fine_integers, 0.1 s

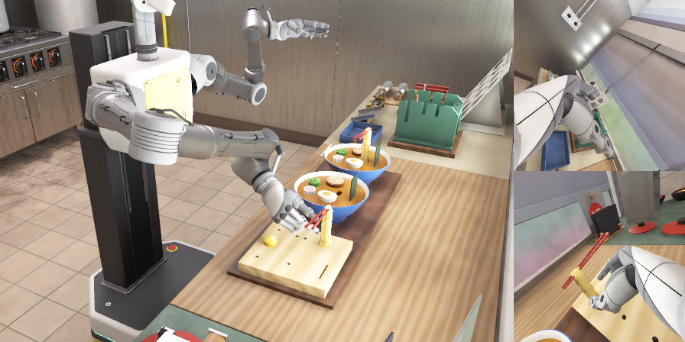R 690 -186 98, 78 29 -56, 35 -94 0, 22, tips 14 24 134, 16 78 136, 7 47 81, -11 43 72. L 403 521 417, 99 -11 -10, -11 -99 -2, 104, tips 9 10 133, 25 -112 135, 6 -113 135, -11 -113 131. Base. Camera 1032 -1149 762, -41 79 -46, 89 46 0
68974,-18593,9820,-25912,-4675,-13825,2228,1415,2379,13432,1607,7790,13590,667,4664,8052,-1057,4323,7157,40269,52142,41715,22802,-1516,20727,10370,877,988,13310,2492,-11247,13484,647,-11254,13532,-1140,-11325,13128,0,0,0

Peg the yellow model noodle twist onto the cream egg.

69213,-18493,9704,-25912,-4677,-13828,2205,1421,2470,13432,1592,7698,13590,661,4667,8066,-1059,4322,7168,40269,52154,41714,22795,-1527,20744,10370,877,986,13311,2493,-11249,13484,647,-11252,13532,-1141,-11325,13128,-6,18,4
